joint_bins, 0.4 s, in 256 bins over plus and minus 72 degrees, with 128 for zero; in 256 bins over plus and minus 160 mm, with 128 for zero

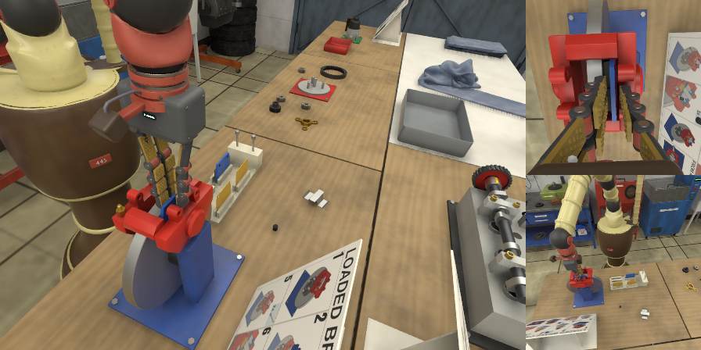R joints 1 28 17 75 -1 61 -113, 699 -18 277, -3 -2 -100, 92 39 -4, 15. Torso joints 255. Base. Camera 1014 -165 605, -51 56 -65, 70 71 7

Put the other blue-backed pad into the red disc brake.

128 127 127 128 128 131 128 46 128 128 128 128
